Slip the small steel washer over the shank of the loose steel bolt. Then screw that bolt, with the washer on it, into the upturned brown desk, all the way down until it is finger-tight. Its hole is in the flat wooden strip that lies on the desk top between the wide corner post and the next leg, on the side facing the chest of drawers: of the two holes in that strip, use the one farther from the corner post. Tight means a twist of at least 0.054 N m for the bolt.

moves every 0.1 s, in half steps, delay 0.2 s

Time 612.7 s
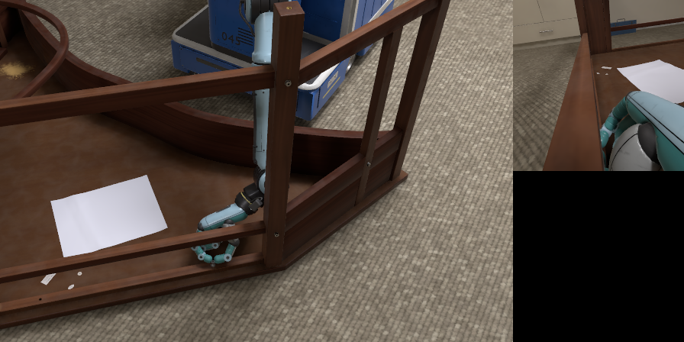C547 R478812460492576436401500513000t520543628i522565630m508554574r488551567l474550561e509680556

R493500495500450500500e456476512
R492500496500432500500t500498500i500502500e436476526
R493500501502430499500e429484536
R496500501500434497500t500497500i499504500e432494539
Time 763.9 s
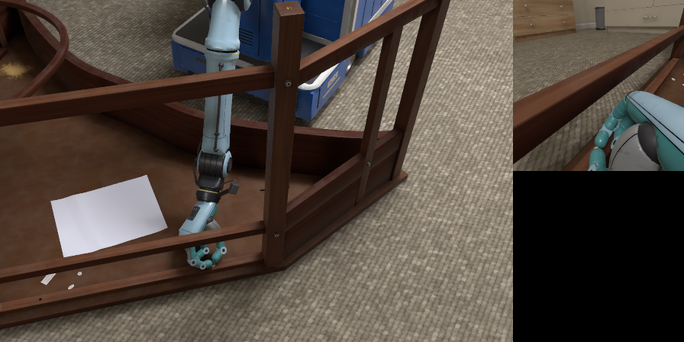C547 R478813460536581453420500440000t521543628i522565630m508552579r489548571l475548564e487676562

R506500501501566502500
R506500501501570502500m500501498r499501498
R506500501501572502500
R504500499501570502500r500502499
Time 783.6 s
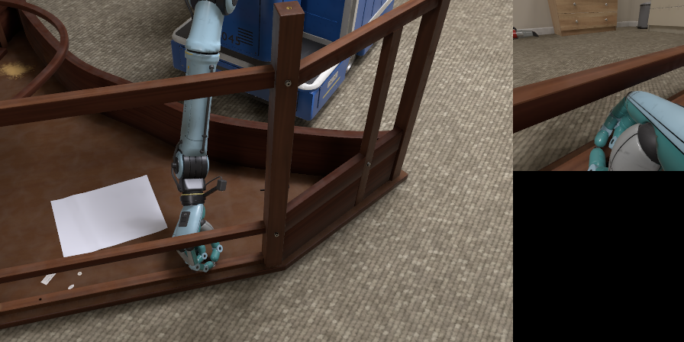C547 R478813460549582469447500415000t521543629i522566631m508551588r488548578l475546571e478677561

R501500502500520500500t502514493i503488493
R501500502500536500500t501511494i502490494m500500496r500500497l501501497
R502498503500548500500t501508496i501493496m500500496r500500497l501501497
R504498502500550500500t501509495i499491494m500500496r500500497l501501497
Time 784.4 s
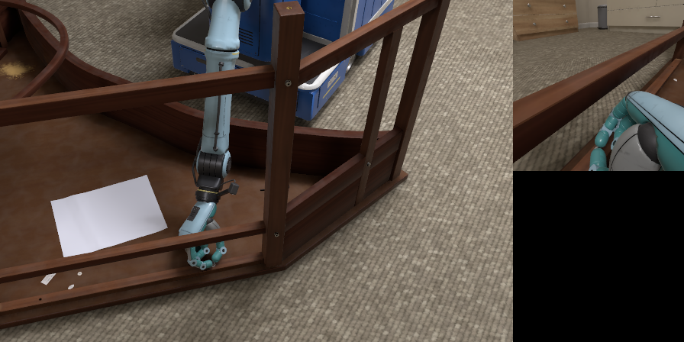C547 R478813460536581454421500438000t520544628i522566630m508552579r489548571l475547564e487677564

R504498499501564502500m500501498l500501498
R504498499501570502500m500502498r499501498
R504498499501572502500
R506498498501572502500r500502499l500501499
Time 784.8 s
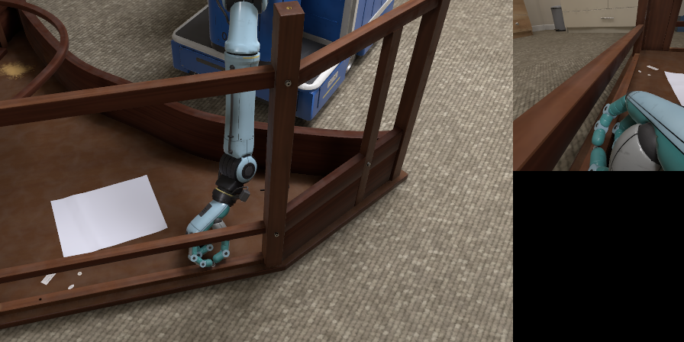C547 R478814460519581445405501469000t520544627i527565630m508553576r488549568l474548562e496674558

R506498498501562502500
R503498498501542502500
hold
hold
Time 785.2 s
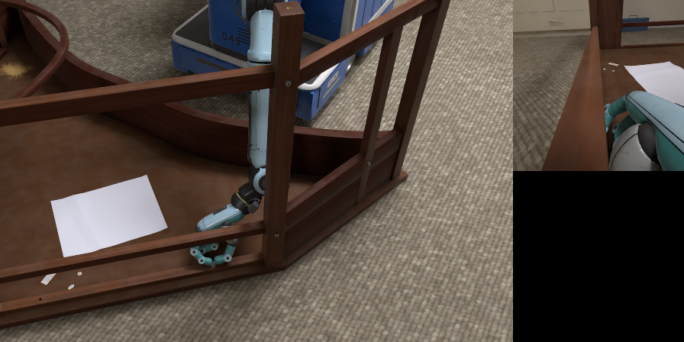C547 R478814461496581442400501508000t520544628i527565630m508554574r488551567l474549561e507678554

hold
Rt504513494i498488492
Rt504512494
Rt502505498i498494497
R498498497t499500500i499500500
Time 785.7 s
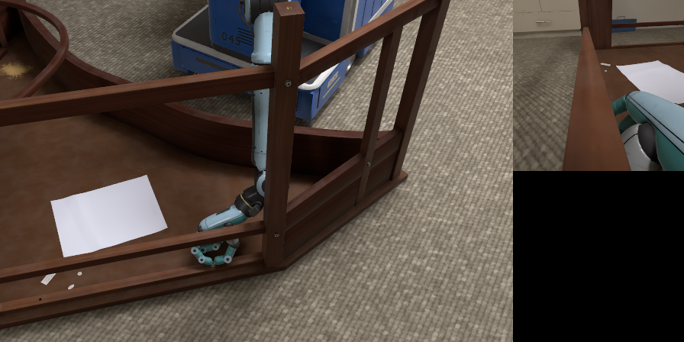C547 R478814461493582443401500513000t521544628i527565630m508554574r488551567l474549560e509680554

R498498497500498500500t500499500i500501500
Rt500499500i501502500
R496498498500480500500t500499500
R496498498500456500500t500498500i499504500m500499502r500499502l500499502
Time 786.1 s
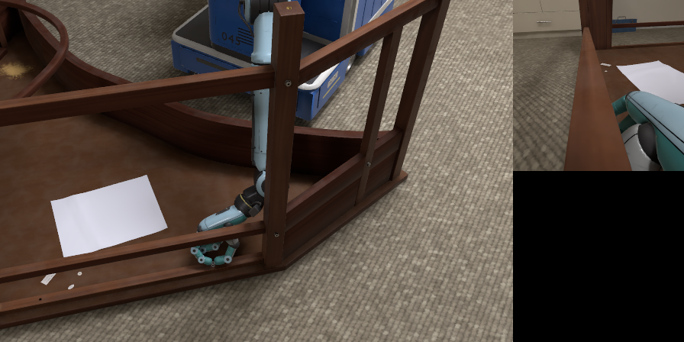C547 R478814460493582443401500512000t520543628i527565630m508554574r488551567l474549560e509680554

R493500498500434500500t500497500i499504500m500499503e446468512
R494500499500428500500t500497500e436478528
R497502502502432499500t500499500i498502500m500499506r500500503l501499504e436492538
R496500501500438497500t501501500i497501500m500500507r500500504l501499505
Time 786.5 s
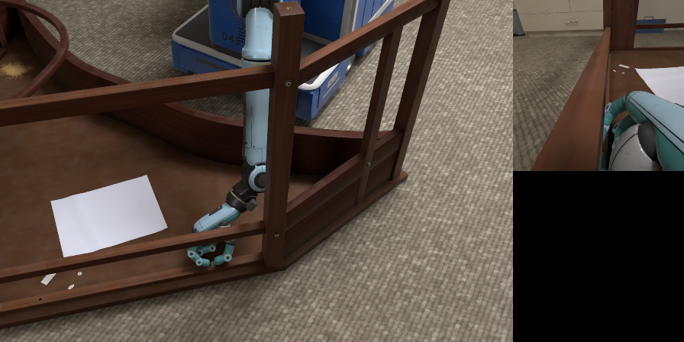C547 R478813459507582443401499488003t520540628i526570630m508553577r488550569l474549562e504676554

R497500500500442497500m500500507r500499505l501499503
R494500499499442498500t500501500i497500500m500500506r500500504l500500502
R496498498499444498500r500500502l500500502e447520542
R494500499500446500500r500500502e445512521
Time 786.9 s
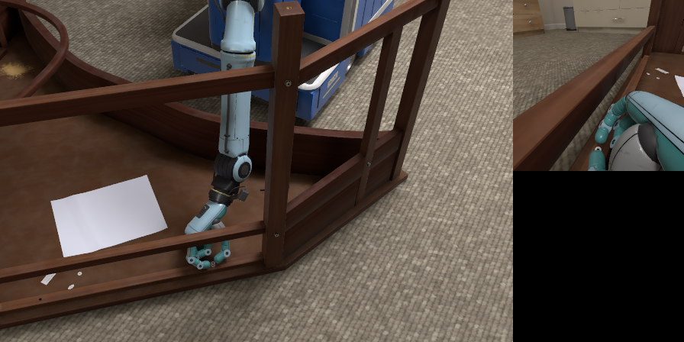C547 R478814460527582449412500453003t521541628i523571630m508552585r488549574l474547567e494675560

R496500498500448500500r500500502l500500502e444500494
R496500498499450498500m500500501e443494477
R497500500499450498500r500499502l501500502
R498498501500458497500
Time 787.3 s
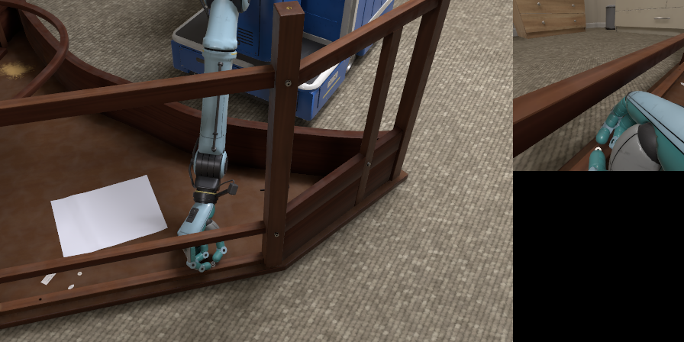C547 R478814459540582460430499428003t520541628i522571630m508552588r488550576l474547569e486678565

R498500501l501499501
Rr500499501
hold
hold
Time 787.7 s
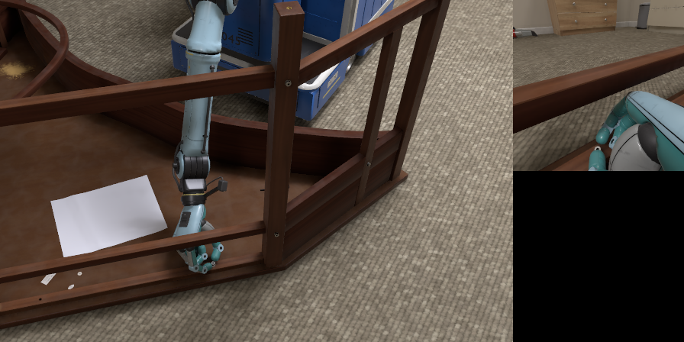C547 R478814460549582470447500415003t520541628i522571630m508552588r488548578l475547571e478677561

R500498500
Rt500501500i500498500
Rt500505500i500495500
Ri500494500
Rt500504500i501494499
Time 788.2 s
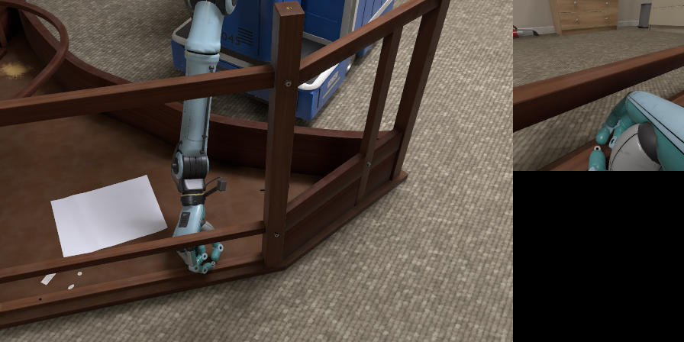C547 R478814460549582470447500415002t520541628i521571630m508552588r488548579l475546571e478677561

Rt500498500i500497500
R500500500500502500500t501504497i501495497m499500499r500500499l500500499
Rt502509495i502491495m500500496r500500496l500500497
Rt502513493i503488492l501500497
